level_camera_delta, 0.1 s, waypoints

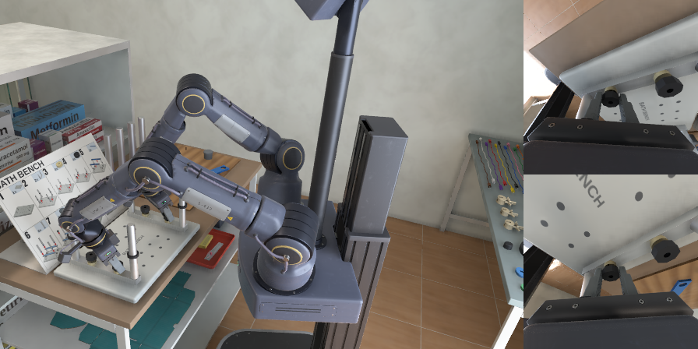R -255 832 1205, 30 92 27, -66 0 75, 30. L -347 833 941, 30 92 26, -66 0 75, 31. Base. Camera 1618, 4 47 88, 100 -8 0

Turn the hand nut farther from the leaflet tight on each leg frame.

R499500503500585500495 L499500502500585500495 B500500500
